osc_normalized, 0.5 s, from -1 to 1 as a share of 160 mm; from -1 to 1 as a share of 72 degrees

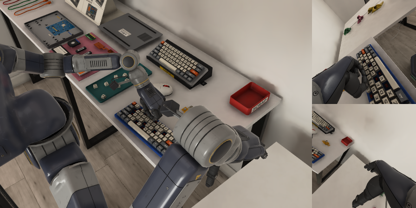R 334 -489 366, 0 0 -100, 100 0 0, 96, tips 15 -12 123, 21 106 124, 4 106 125, -13 107 122, -28 104 102. L 483 -50 48, 0 0 -100, -1 100 0, 0, tips 17 -38 107, 20 -51 108, 7 -44 74, -10 -40 66, -21 -39 60. Base. Camera -2 -676 920, 44 55 -71, 74 -67 -5

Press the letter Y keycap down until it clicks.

[0.000, 0.000, 0.000, 0.000, 0.000, 0.000, -1.00, 0.000, 0.000, 0.000, 0.000, 0.000, 0.000, 0.000, 0.000, 0.000, 0.000, 0.000, 0.000, 0.000, 0.000, 0.000, -0.014, 0.000, -0.107, 0.000, 0.000, 0.000, 1.00, -0.001, -0.010, -0.010, -0.001, 0.016, -0.006, 0.000, -0.003, -0.017, 0.000, 0.000, -0.020, -0.002, 0.000, -0.019, 0.000, 0.000, 0.000]
